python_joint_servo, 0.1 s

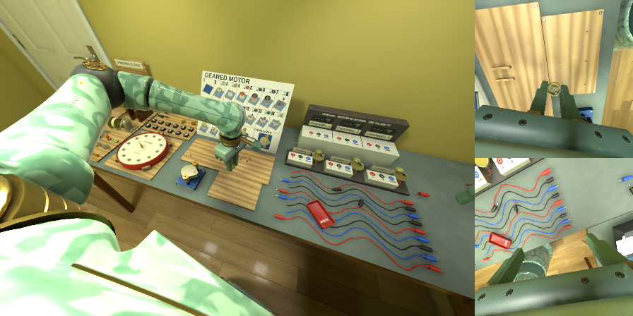R joints 96 57 -75 90 135 -129 80, 519 -356 232, 0 0 -100, 0 -100 0, 110. L joints 102 49 -112 109 110 -84 -15, 460 239 80, 1 0 -100, -99 15 -1, 22. Torso joints 308. Base. Camera 146 39 533, 58 33 -74, 49 -87 0
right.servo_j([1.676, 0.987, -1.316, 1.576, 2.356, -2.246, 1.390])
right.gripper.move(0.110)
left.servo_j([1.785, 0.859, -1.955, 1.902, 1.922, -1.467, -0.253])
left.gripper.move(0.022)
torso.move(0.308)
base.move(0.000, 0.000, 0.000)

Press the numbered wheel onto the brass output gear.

right.servo_j([1.677, 0.987, -1.317, 1.578, 2.356, -2.247, 1.392])
left.servo_j([1.797, 1.043, -1.975, 2.019, 1.887, -1.488, -0.294])
left.gripper.move(0.000)
